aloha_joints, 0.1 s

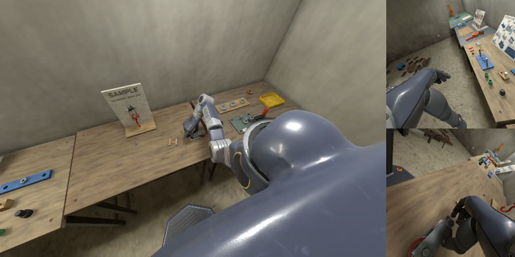R joints 28 37 -1 51 34 -106 -117, 475 -314 862, 1 0 -100, -5 100 0, 14, tips 17 26 106, 17 67 108, 7 43 74, -10 41 66, -21 39 59. L joints 99 103 -64 119 68 -107 106, 342 479 1251, 25 8 -97, -3 -100 -9, 96, tips 15 12 123, 21 -106 124, 4 -106 125, -13 -107 122, -28 -104 102. Torso joints 690. Base. Head -36 53. Camera 93 -44 1543, 49 -36 -80, -59 -81 0
[1.722, 1.794, -1.125, 2.084, 1.195, -1.864, 1.858, 1.00, 0.015, 0.012, 0.123, 0.021, -0.106, 0.124, 0.004, -0.106, 0.125, -0.013, -0.107, 0.122, -0.028, -0.104, 0.102, 0.493, 0.646, -0.014, 0.896, 0.585, -1.849, -2.033, 0.15, 0.017, 0.026, 0.106, 0.017, 0.067, 0.108, 0.007, 0.043, 0.074, -0.010, 0.041, 0.066, -0.021, 0.039, 0.059, 0.690, 0.000, 0.000, 0.000, -0.635, 0.920]

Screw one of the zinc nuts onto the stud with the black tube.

[1.723, 1.794, -1.124, 2.084, 1.195, -1.864, 1.858, 1.00, 0.015, 0.012, 0.123, 0.021, -0.106, 0.124, 0.004, -0.106, 0.125, -0.013, -0.107, 0.122, -0.028, -0.104, 0.102, 0.461, 0.786, -0.160, 0.680, 0.547, -1.942, -2.382, 0.15, 0.017, 0.027, 0.106, 0.017, 0.068, 0.108, 0.007, 0.043, 0.074, -0.010, 0.041, 0.066, -0.021, 0.039, 0.059, 0.690, 0.000, 0.000, 0.000, -0.634, 0.920]
